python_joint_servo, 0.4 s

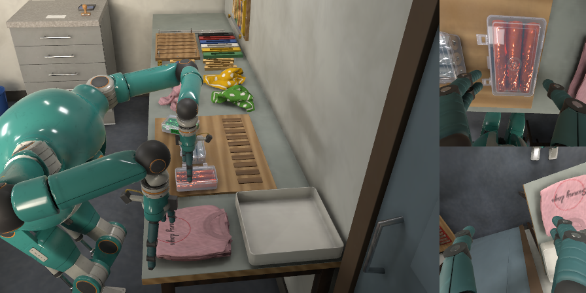R joints 152 98 -103 101 -69 99 122, 475 -380 221, 0 0 -100, 0 100 0, 126, tips 0 -75 146, 12 74 147, -12 74 147. L joints 117 61 -74 118 -83 88 9, 443 97 78, 0 -1 -100, 26 -97 1, 104, tips 0 61 146, 12 -60 147, -12 -60 147. Torso joints 326. Base. Camera 695 -1035 933, -10 83 -55, 99 14 2
right.servo_j([2.647, 1.718, -1.803, 1.765, -1.200, 1.728, 2.133])
right.gripper.move(0.126)
right.move_thumb(0.000, -0.075, 0.146)
right.move_index(0.012, 0.074, 0.147)
right.move_middle(-0.012, 0.074, 0.147)
left.servo_j([2.048, 1.065, -1.285, 2.058, -1.450, 1.542, 0.150])
left.gripper.move(0.104)
left.move_thumb(0.000, 0.061, 0.146)
left.move_index(0.012, -0.060, 0.147)
left.move_middle(-0.012, -0.060, 0.147)
torso.move(0.326)
base.move(0.000, 0.000, 0.000)

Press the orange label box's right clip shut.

left.servo_j([2.025, 1.064, -1.295, 2.063, -1.477, 1.526, 0.150])
left.move_thumb(0.000, 0.061, 0.145)
